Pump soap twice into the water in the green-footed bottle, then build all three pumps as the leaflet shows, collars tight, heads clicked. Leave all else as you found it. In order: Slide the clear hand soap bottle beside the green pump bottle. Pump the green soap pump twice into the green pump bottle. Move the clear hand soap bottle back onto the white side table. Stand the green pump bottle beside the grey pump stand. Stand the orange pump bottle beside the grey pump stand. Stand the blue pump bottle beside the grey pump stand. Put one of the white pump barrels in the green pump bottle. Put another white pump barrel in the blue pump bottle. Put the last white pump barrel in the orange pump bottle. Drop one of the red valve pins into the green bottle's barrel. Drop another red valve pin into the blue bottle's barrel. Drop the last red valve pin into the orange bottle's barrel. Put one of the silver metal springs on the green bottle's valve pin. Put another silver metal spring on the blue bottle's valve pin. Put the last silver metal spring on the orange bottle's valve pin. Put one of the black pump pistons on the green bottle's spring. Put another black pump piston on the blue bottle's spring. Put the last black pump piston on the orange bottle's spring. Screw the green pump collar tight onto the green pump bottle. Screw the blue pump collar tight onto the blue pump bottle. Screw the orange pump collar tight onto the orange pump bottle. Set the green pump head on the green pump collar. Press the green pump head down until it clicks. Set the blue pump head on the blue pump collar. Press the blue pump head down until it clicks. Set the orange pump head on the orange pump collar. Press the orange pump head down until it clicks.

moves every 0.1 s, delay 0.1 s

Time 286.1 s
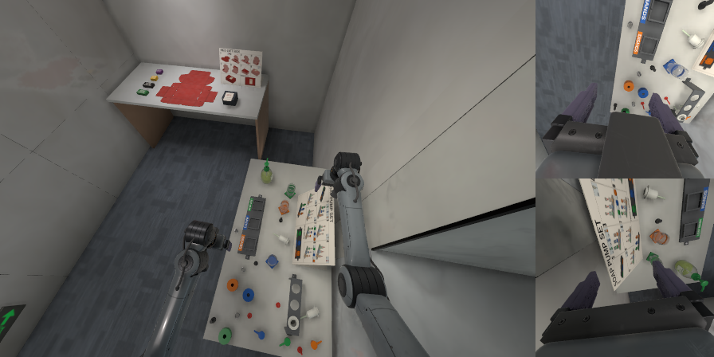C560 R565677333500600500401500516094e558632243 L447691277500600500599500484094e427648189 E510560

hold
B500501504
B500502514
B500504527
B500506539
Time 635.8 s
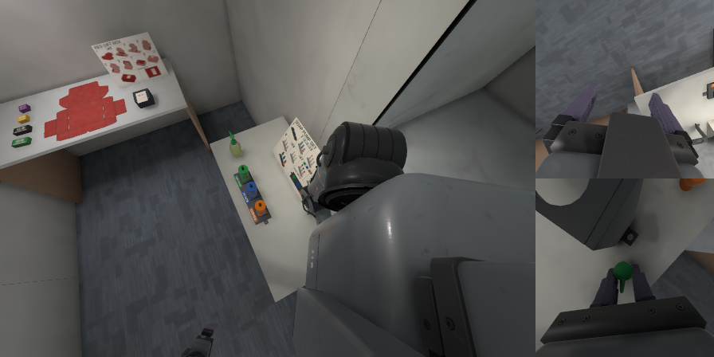C566 R577764252506598519595500469028e541652302 L448693186500600500518500598094e535650165 E420566

R498507500500500500518
hold
R501501499
hold
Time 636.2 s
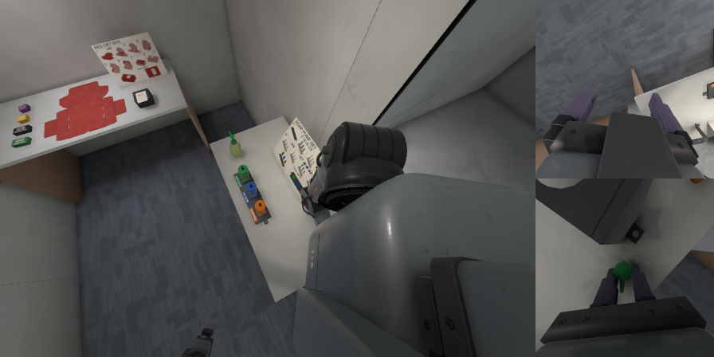C566 R575766252507598519595500469032e541652301 L448693186500600500518500598094e535650165 E420566

hold
hold
hold
hold
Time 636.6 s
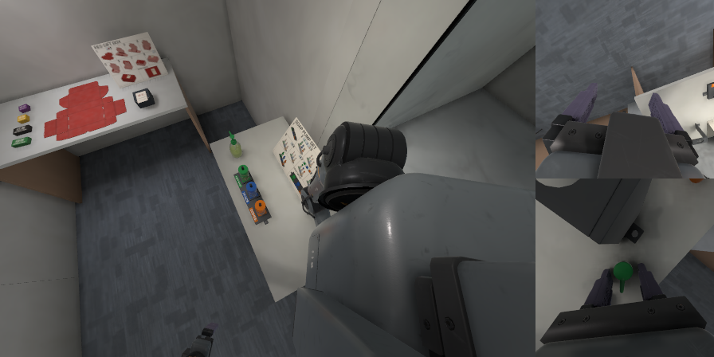C566 R575766252507598519595500469046e541652301 L448693186500600500518500598094e535650165 E420566

R500488500
R500477501499501500500
R500473502497504501500e488497523
R500474503495507503500
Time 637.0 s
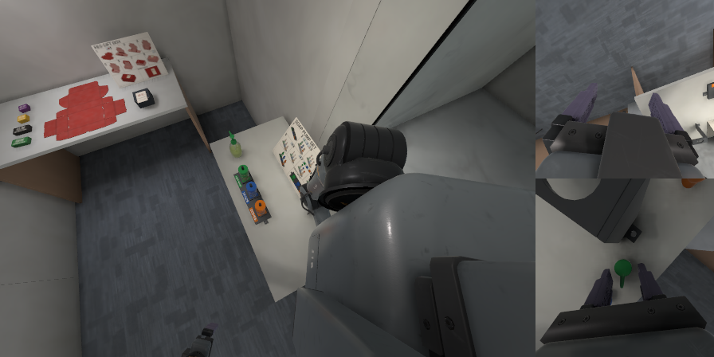C566 R576760252507598518594499467046e538651307 L448693186500600500518500598094e535650165 E420566

R501482503492511504500
R502491505491514505500
R502494505491513505500
R501494503492510503500e495497510
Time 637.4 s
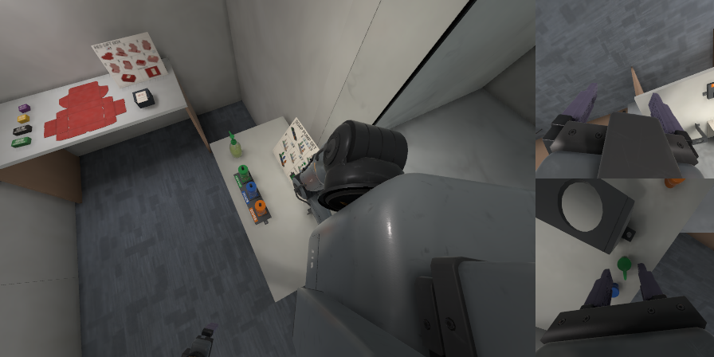C566 R576753253503600507588501453046e533650314 L448693186500600500518500598094e535650165 E420566

R500498502496505502500e502498507
R500502500
hold
R499501499500500500500
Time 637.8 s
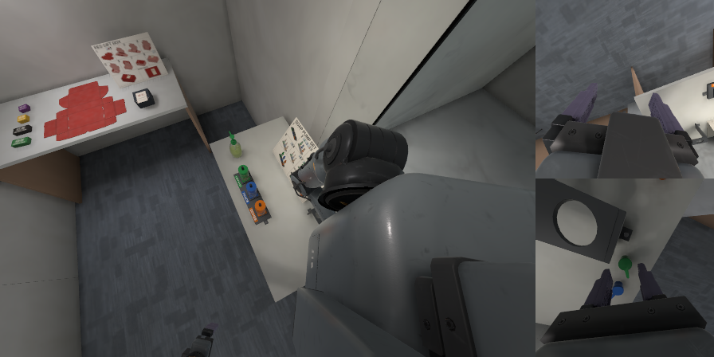C566 R576752254500600500584500445046e533649316 L448693186500600500518500598094e535650165 E420566

R500500501
hold
R500502500
R499510499e510500499
